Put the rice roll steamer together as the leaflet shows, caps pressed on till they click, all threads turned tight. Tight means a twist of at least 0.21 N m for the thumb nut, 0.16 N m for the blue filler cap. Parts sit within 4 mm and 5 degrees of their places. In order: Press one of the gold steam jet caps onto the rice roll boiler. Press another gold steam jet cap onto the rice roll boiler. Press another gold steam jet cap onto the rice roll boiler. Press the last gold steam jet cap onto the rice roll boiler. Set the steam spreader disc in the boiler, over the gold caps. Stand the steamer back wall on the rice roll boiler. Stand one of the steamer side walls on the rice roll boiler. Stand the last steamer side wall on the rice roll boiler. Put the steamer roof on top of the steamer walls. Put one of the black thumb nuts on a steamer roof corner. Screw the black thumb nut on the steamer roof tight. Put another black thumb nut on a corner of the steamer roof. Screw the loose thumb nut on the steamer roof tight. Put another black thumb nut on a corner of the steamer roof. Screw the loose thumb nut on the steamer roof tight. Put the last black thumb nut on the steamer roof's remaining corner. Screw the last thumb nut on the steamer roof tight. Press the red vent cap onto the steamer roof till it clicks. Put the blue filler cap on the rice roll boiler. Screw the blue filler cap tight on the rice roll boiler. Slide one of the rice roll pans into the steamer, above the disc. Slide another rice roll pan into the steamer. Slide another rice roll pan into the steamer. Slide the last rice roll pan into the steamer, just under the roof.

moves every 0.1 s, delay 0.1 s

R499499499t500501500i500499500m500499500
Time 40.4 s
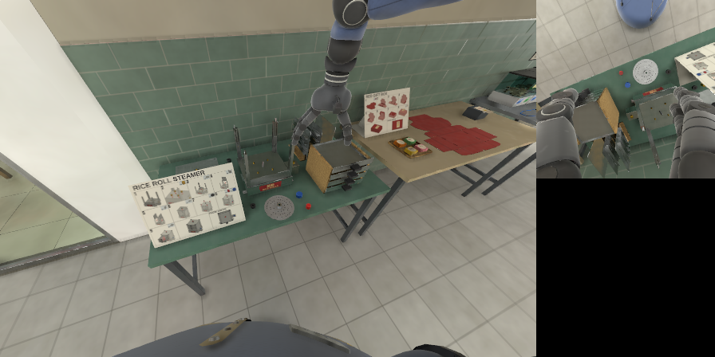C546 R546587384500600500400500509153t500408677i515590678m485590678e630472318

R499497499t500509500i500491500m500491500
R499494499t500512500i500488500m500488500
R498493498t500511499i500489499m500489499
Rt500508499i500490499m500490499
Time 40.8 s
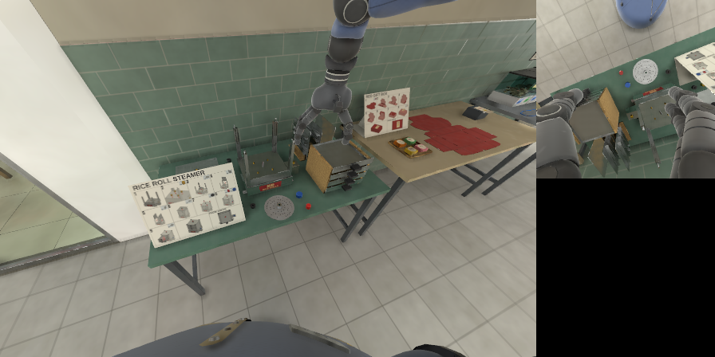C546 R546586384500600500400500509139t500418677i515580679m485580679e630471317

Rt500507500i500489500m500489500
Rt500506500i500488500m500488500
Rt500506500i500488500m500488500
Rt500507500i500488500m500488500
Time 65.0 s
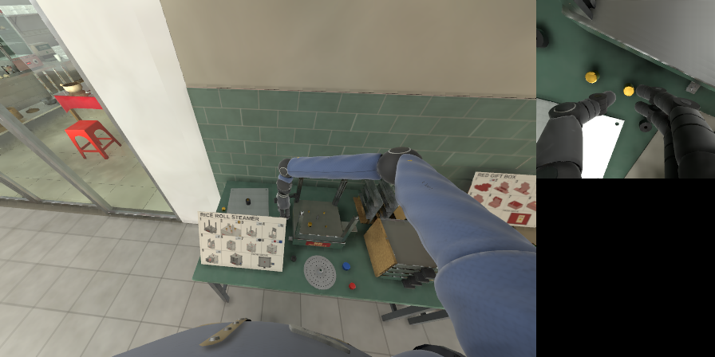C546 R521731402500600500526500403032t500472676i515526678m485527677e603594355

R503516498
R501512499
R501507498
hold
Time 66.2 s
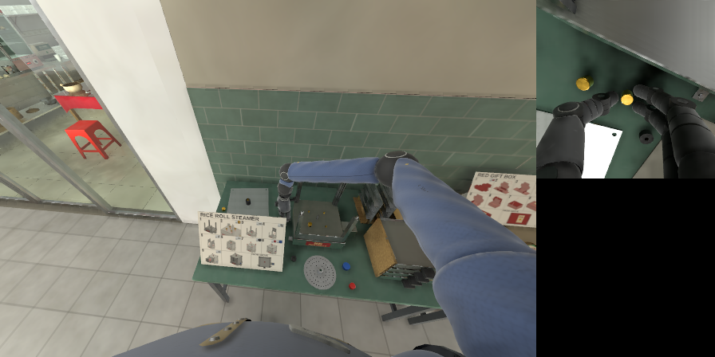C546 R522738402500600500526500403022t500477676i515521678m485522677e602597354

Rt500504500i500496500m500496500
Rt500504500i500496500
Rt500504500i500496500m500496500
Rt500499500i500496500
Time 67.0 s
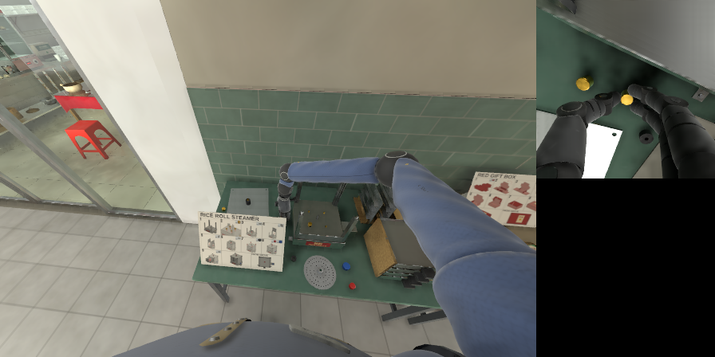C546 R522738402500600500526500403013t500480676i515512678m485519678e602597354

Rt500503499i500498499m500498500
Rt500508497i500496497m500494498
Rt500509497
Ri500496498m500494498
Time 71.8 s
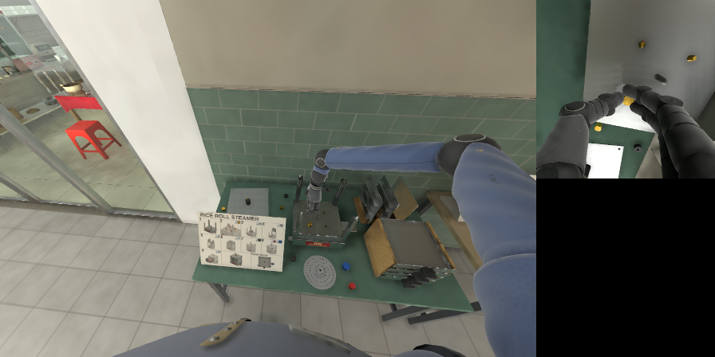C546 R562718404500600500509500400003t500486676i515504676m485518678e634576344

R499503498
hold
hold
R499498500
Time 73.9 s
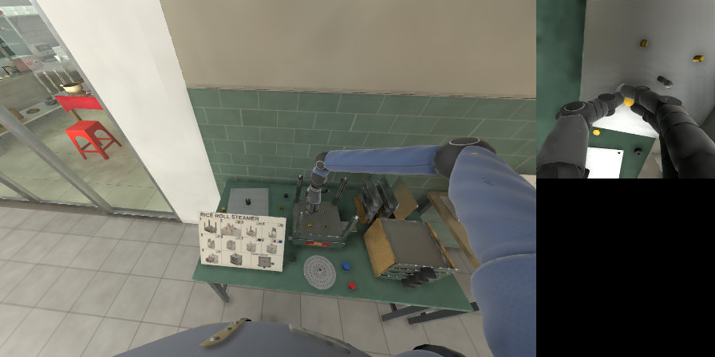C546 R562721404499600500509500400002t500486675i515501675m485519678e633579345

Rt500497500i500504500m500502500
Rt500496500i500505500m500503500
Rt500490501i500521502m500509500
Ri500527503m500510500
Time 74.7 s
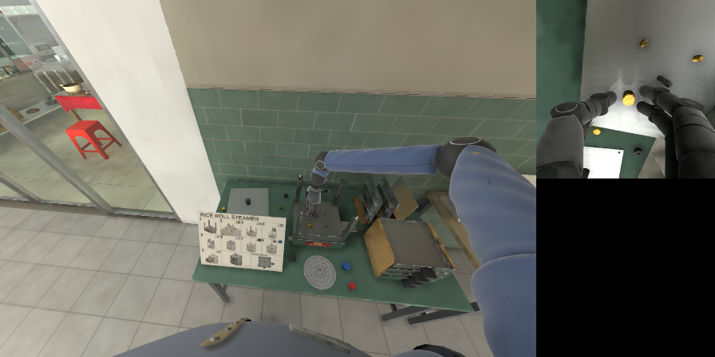C546 R562721404500600500509500400034t500474676i515531678m485529678e633578344

R499485499t500498500m500498500
R499474499500501500500i500498500
R499465499500502500500
R500457499500504499500e506476500
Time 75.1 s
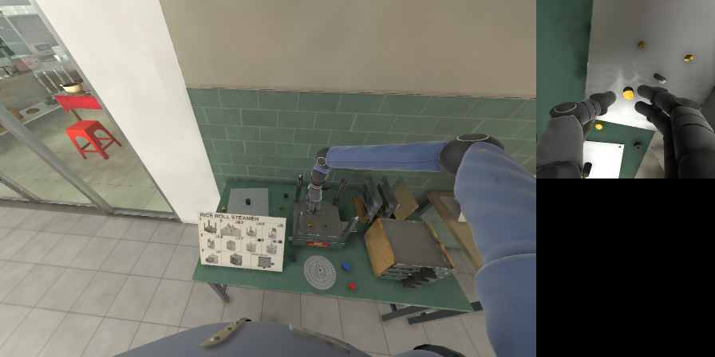C546 R562714404500600500508500400033t500472676i515528678m485527678e635575343

R499451499499506499500
R499446499499508500500
R499445499499509500500
R498444499499509500500
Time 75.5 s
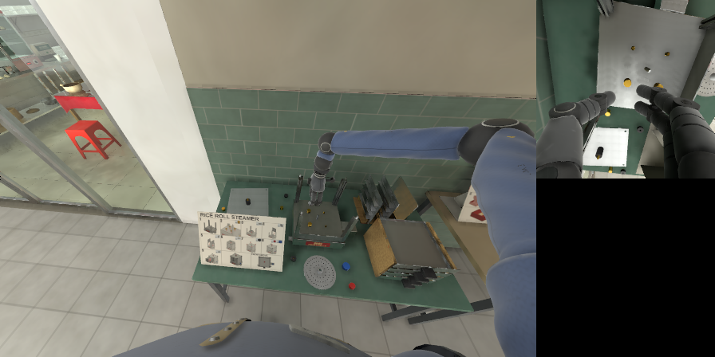C546 R562693404500600501498501400032t500472676i515527678m485526678e639564342

R496445498499510500500e504472499
R487456494499512499500e496471504
R473474489499514499500e485474511
R462497484499514499500e479494515
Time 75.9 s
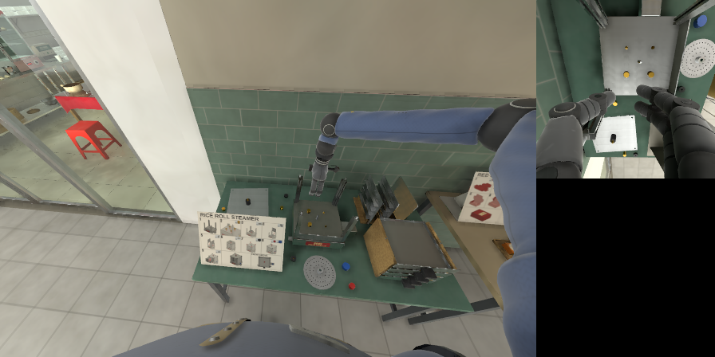C546 R558673402500600501482501402032t500472676i515527678m485526678e641552341

R459518484499512500500e477513516
R461532483499510500500
R462534485500509500500
R462536484500509500500
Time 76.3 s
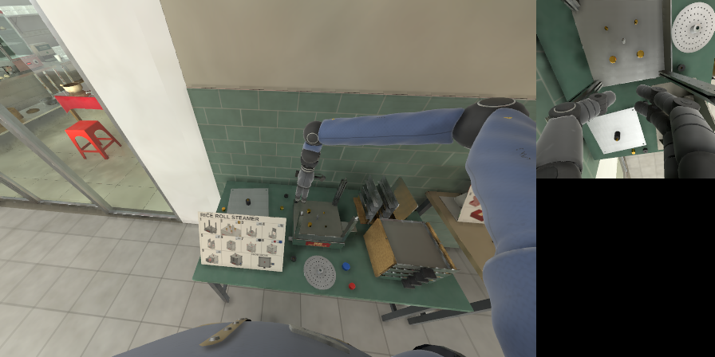C546 R542682396500600500466500406032t500472676i515527678m485526678e631554348

R461536484500509500500
R463536492501510500500
R467538504501511500500e470532511
R475537519500512501500e470528510
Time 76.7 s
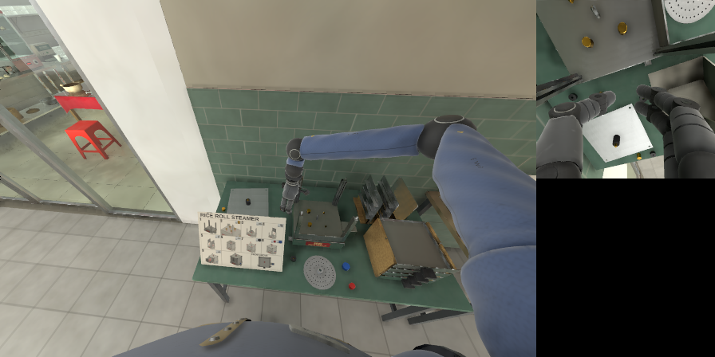C546 R527698392501600500452500412032t500472676i515527678m485526678e619567354

R485534533500511501500
R494528543501510500500
R500524547501510500500e478526503
R502524546502509500500
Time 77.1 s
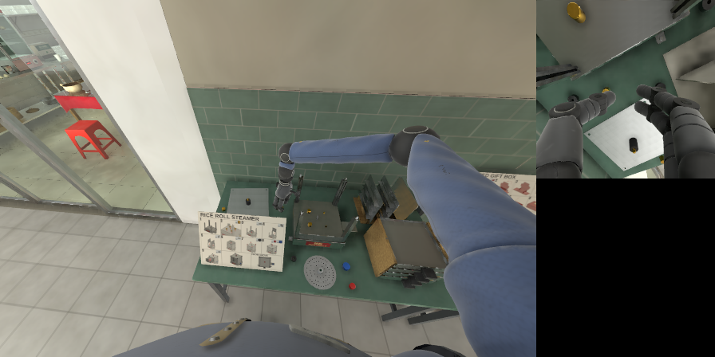C546 R522712406500600499439499421032t500472676i515527678m485526678e607577357

R502526540502509500500
R502528529501507500500
R501529516501505500500
R501526505502503500500
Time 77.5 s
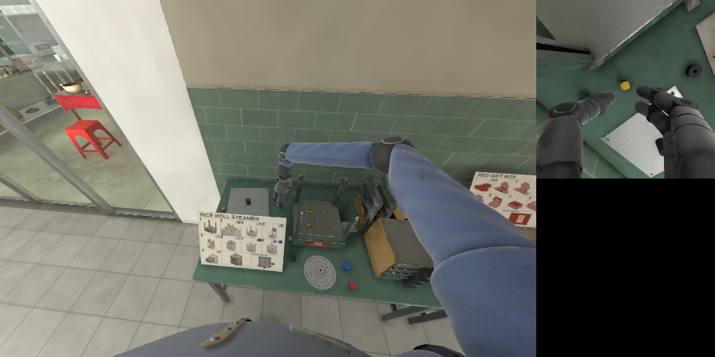C546 R523724421500600498430499428032t500472676i515527678m485526678e596587359

R501518500
R501510499
R500503500
hold
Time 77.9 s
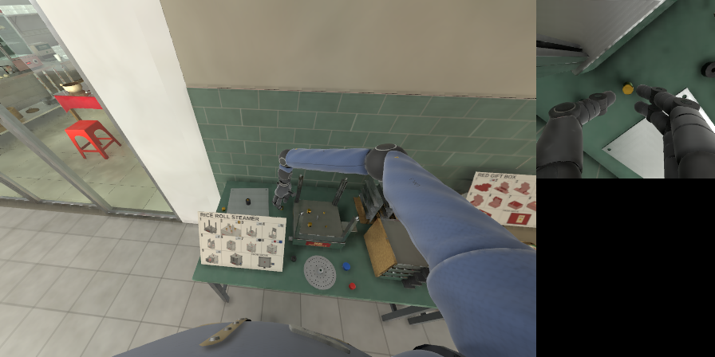C546 R523731422500600500429500430032t500472676i515527678m485526678e594593358

hold
hold
R500506498
R501514496
R501516495
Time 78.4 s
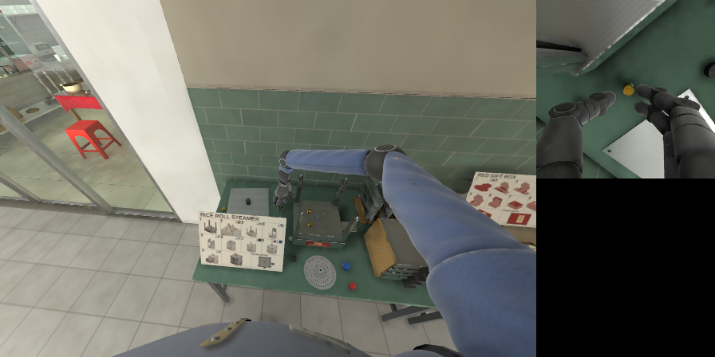C546 R523733422500600500429500430032t500472676i515527678m485526678e594594358

R501512496
R500506498
hold
hold
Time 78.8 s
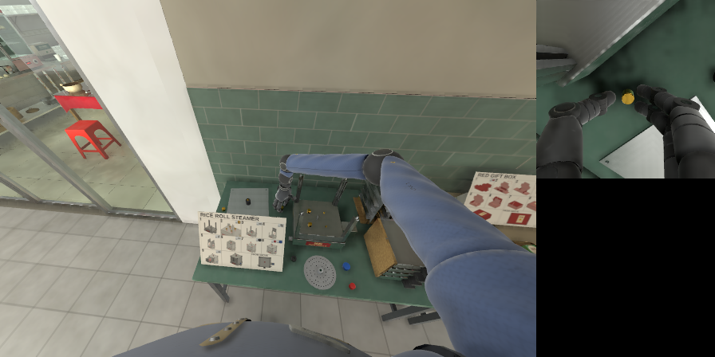C546 R524738420500600500429500430032t500472676i515527678m485526678e593597356

hold
R500498498
hold
R500499498
hold
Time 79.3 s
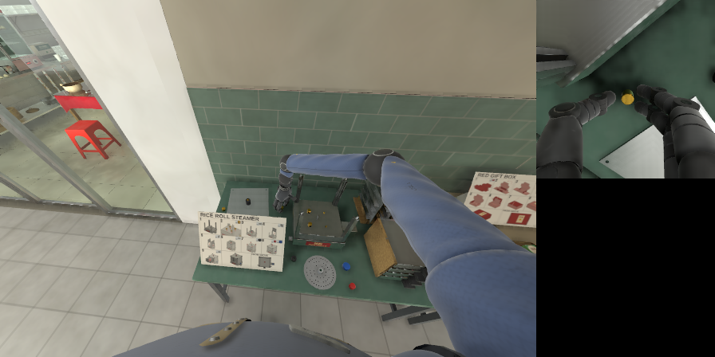C546 R524738420500600500429500430032t500472676i515527678m485526678e594597356

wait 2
Rt500504500i500495500m500495500
hold
Rt500504500i500495500m500495500
Rt500504500i500495500m500495500
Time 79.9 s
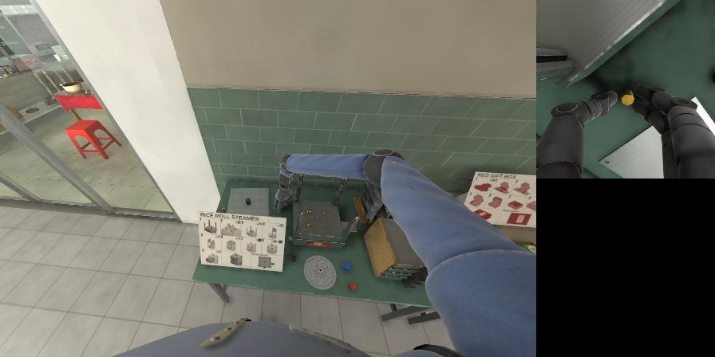C546 R524738420500600500429500430025t500475676i515523678m485522678e594597356

Rt500504500i500495500m500495500
Rt500504500i500495500m500495500
Rt500504500i500495500m500495500
Rt500504500i500495500m500495500
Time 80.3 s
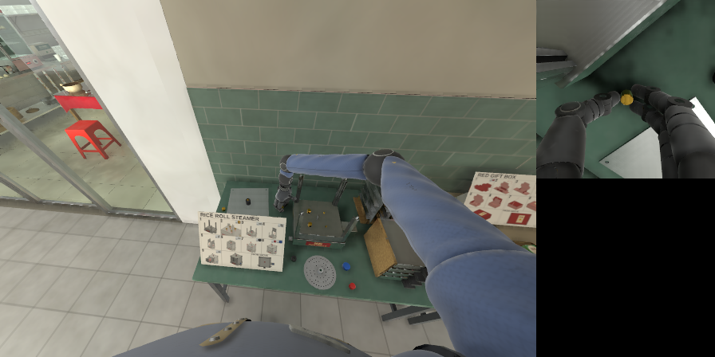C546 R524738420500600500429500430015t500480676i515517678m485517678e594597356

Rt500499500i500495500m500499500
Ri500495500
Ri500495500m500501499
Ri500495500
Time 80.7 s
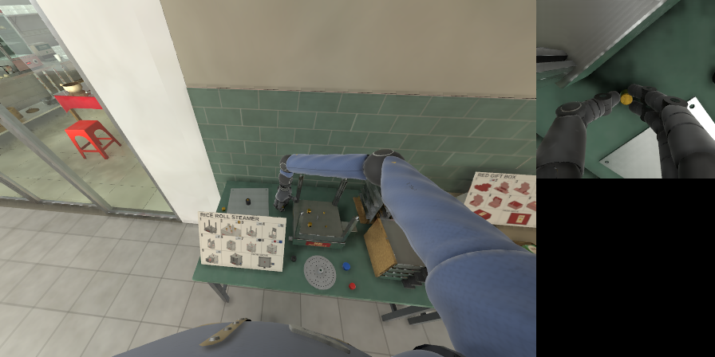C546 R524738420500600500429500430013t500479676i515512678m485516678e594597356

Rt500503499i500498499m500497499
Rt500509497i500495497m500492498
hold
Rt500509497i500494498m500492498
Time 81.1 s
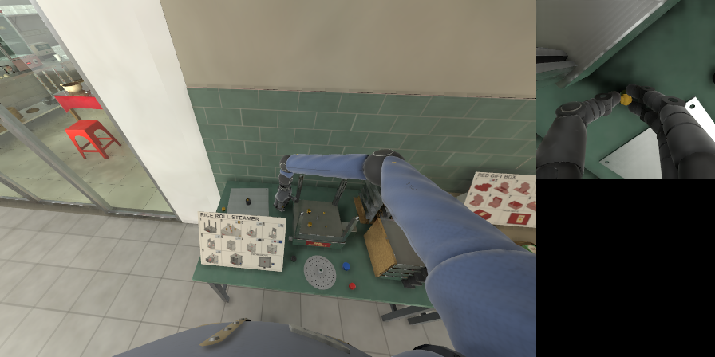C546 R524738420500600500429500430009t500481676i515509677m485515678e594597356

Rt500510496i500494498m500491497
Rt500511495i500494497m500490496
Rt500512496i500493497m500489496
hold
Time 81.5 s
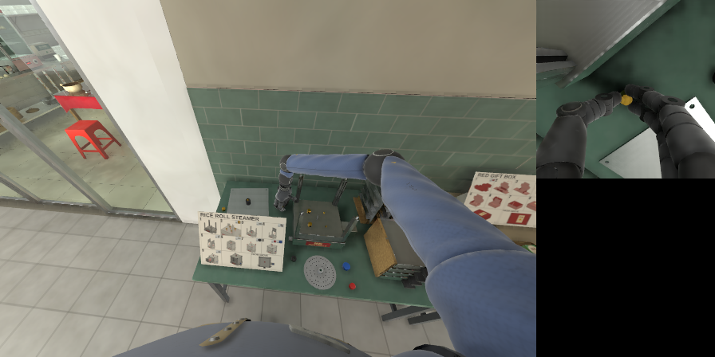C546 R524738420500600500429500430007t500482675i515507677m485515678e594597356

Rt500511496i500495498
R499493499
R499485499
R499474499e504485504
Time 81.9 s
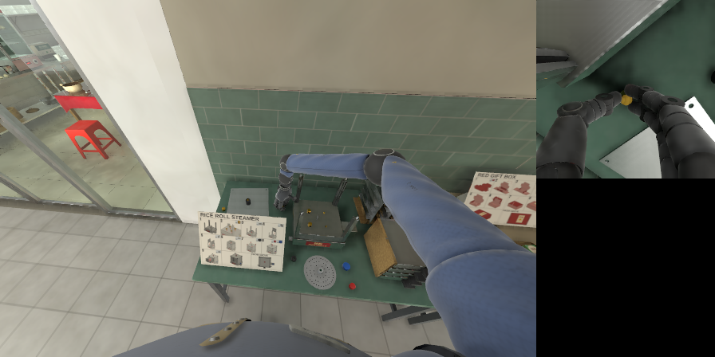C546 R524737420500600500429500430007t500482676i515507677m485515678e594597356

R500466499e506479505
R499457499t500512495m500488495
R499450499
R499447499t500514494i500493497m500486494
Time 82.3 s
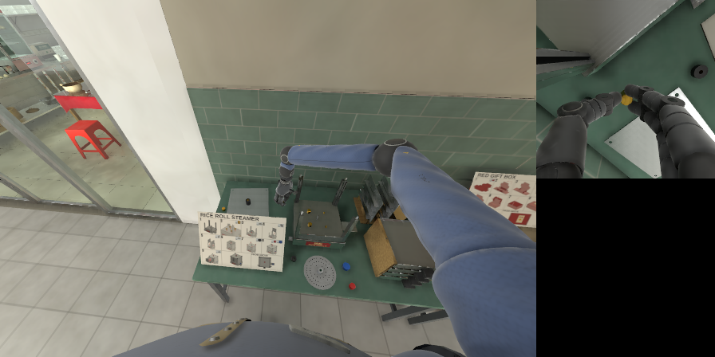C546 R524722420500600501429500430007t500482676i515507677m485515678e598588358

R499445500t500515494i500492497m500485494
R498444499t500516493i500491496m500484493
R499445499e505468504
R499444499m500483493e503458505
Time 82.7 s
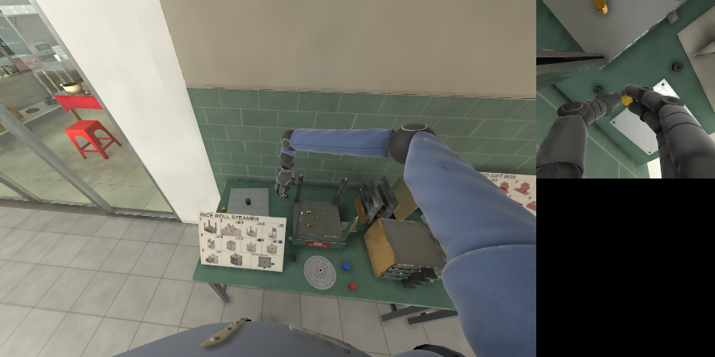C546 R524699420500600501429500430006t500483676i515507677m485515678e604576358

R499444499e497442507
R499444498
R500444497
R506455488e504448497
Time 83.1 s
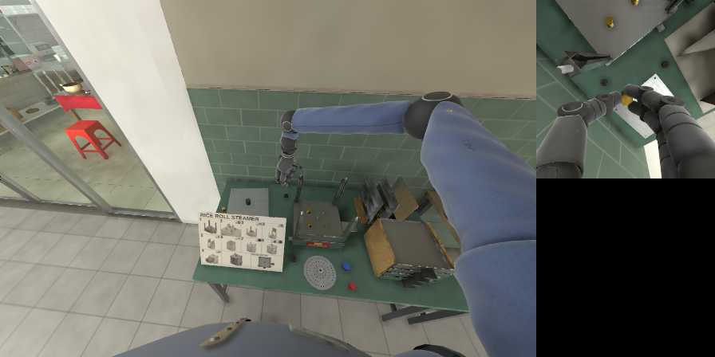C546 R524676420500600501429501430006t500483676i515507677m485515678e607555360

R515469475499500499500
R523488465i500493497
R529510460
R534521468
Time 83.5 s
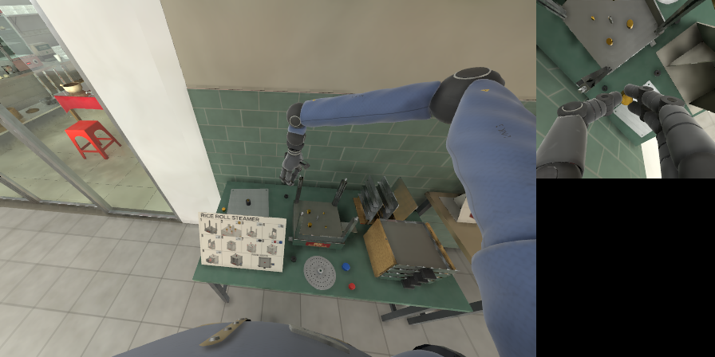C546 R532668409500600501429501430006t500483676i515507677m485515678e615541356

R539526477t500513494i500495498m500484493
R542526488t500510496i500497499m500487494e532513483
R544525495e530514483
R545523499e530520482
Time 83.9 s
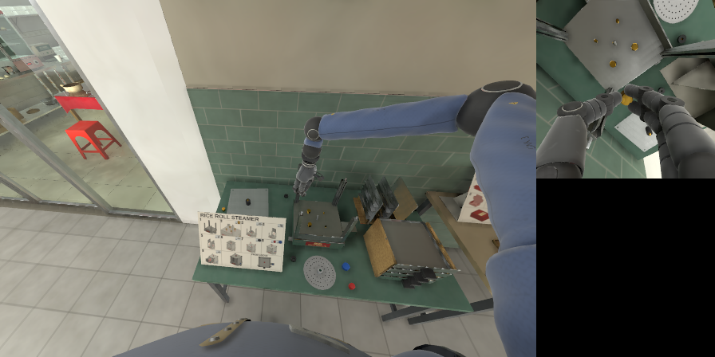C546 R548678401500600500429500430006t500482676i515507677m485515678e628545349

R546523501
R546526500
R545527502500500500500
R538531501t500512496m500486495
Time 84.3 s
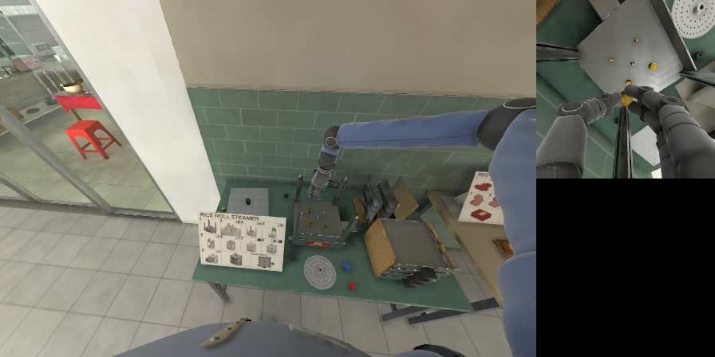C546 R568689402500600500429500430006t500482676i515507677m485515678e640552342

R526536500t500513495i500495498m500484494
R514537500t500515494i500493498m500483493e499521500
R505535499t500516493i500493497m500482492
R500526499i500492497
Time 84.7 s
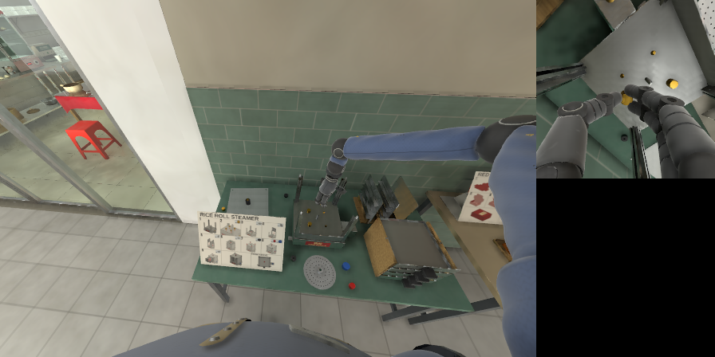C546 R578704403500600499429500429006t500483676i515507677m485515678e644560339

R498518498
R499510499
Rt500511496i500497499m500485494
hold
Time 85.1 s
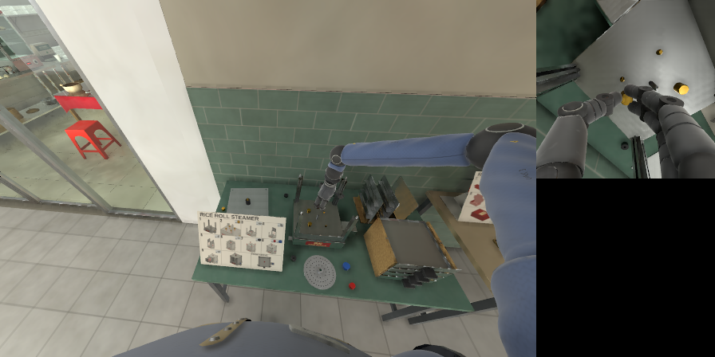C546 R578712402500600499429500430006t500483676i515507677m485515678e643565339

hold
Rm500486494
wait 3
R502500498
R507503496
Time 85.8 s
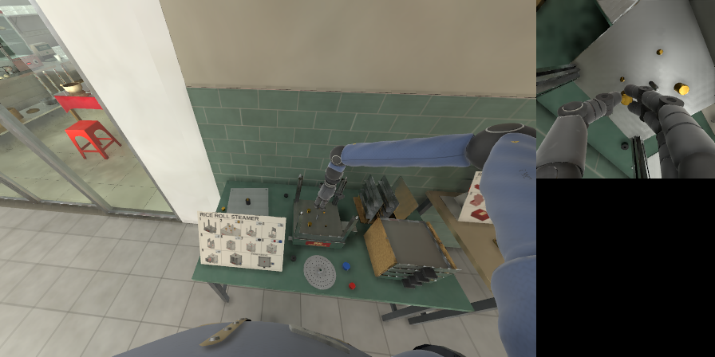C546 R578712402500600500429500430006t500482676i515507678m485514678e643565339

R511505494
R512506493
R508506495
R503507497
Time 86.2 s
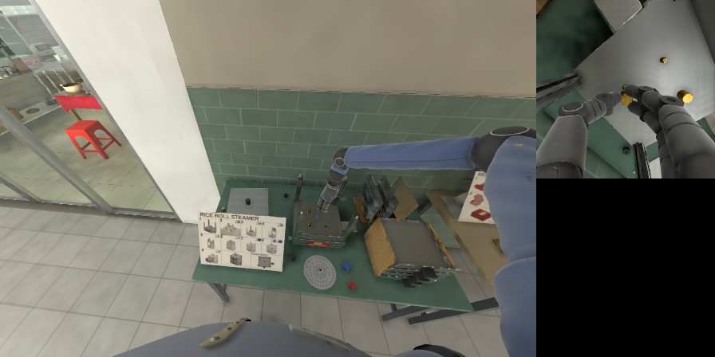C546 R582714401500600500429500430006t500482676i515507678m485514678e645567337

R500506499
R499505499
R499503499
R499502499
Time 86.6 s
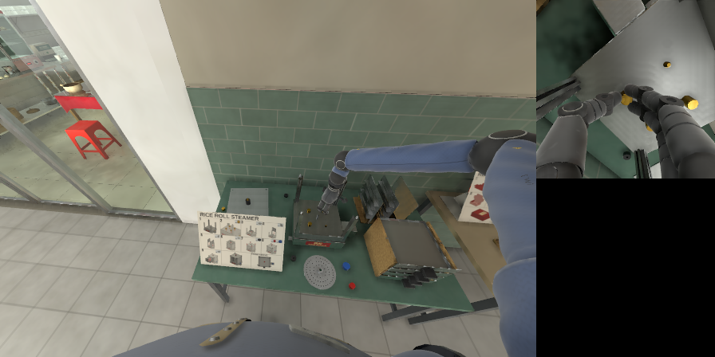C546 R584717400500600500429500429006t500482676i515507678m485514678e646569337

hold
Ri500498499m500485493
hold
hold
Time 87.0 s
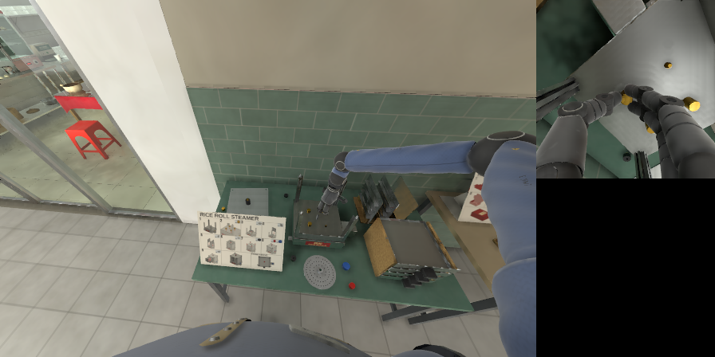C546 R584718400500600500429500429006t500482676i515507678m485514678e645569337

R498501499
R498504499
R499505499e497505501
R499505500t500514494i500496499m500484493e497504501
